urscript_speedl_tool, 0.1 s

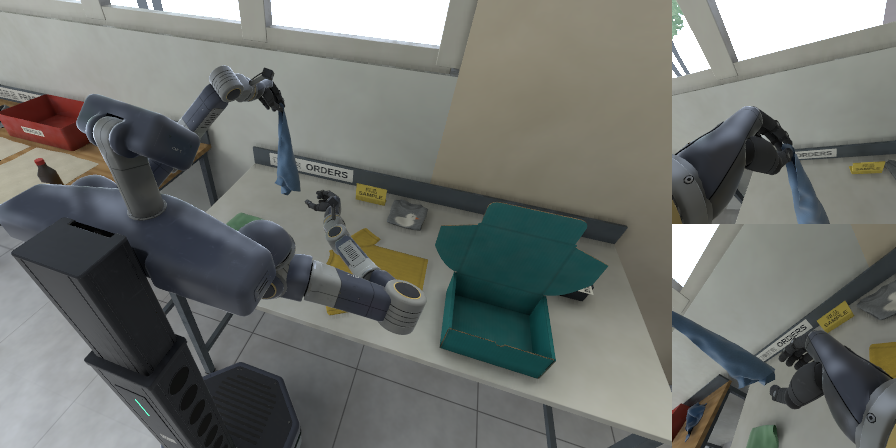R -48 707 929, -75 18 64, 65 0 76, 40, tips 15 19 124, 21 74 125, 4 74 125, -13 75 122, -27 76 109. L -162 454 1075, 47 83 30, 0 34 -94, 0, tips 15 -41 123, 21 -55 124, 4 -55 125, -12 -51 122, -27 -54 110. Base. Camera 923, 2 66 75, 100 -4 0

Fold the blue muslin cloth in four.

speedl(in_tool([-0.001, -0.007, 0.009, -0.12, 0.00, 0.03]), a=5) # right
rq_move(149) # right
set_thumb([0.000, 0.000, 0.000]) # right
set_index([0.000, 0.000, 0.000]) # right
set_middle([0.000, 0.000, 0.000]) # right
set_ring([0.000, 0.000, 0.000]) # right
set_little([0.000, 0.000, 0.000]) # right
speedl(in_tool([0.013, -0.008, 0.011, 0.16, -0.06, -0.35]), a=5) # left
rq_move(255) # left
set_thumb([0.000, 0.000, 0.000]) # left
set_index([0.000, 0.000, 0.000]) # left
set_middle([0.000, 0.000, 0.000]) # left
set_ring([0.000, 0.000, 0.000]) # left
set_little([0.000, 0.000, 0.000]) # left
set_base([0.000, 0.000, 0.00])
